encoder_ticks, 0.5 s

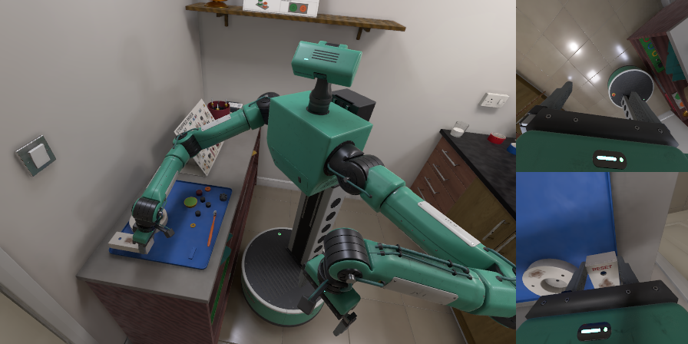R joints 66 19 -77 74 -126 89 94, 700 -107 61, 17 -14 -97, 65 76 0, 55. L joints 5 88 11 127 98 -104 38, 391 449 313, 0 0 -100, 0 -100 0, 110. Torso joints 659. Base. Camera 675 564 900, -44 -64 -63, -85 52 7
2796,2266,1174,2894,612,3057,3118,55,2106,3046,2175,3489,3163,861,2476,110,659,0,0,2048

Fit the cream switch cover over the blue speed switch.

2868,2358,1258,3050,701,3205,3223,45,2106,3046,2175,3489,3163,861,2476,110,659,0,0,2048
